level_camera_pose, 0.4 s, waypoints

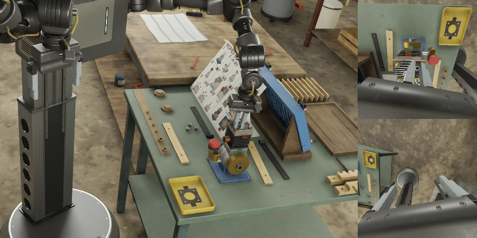R -210 696 1076, 0 100 0, -71 0 -70, 110. L 380 1038 1506, 0 100 0, -99 0 -10, 12. Base. Camera 2086, 9 57 82, 99 -15 0
R448674519500600500429500430110 L595759627500600500401500490012 B500500500

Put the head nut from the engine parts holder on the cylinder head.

L595760627500600500437500578000
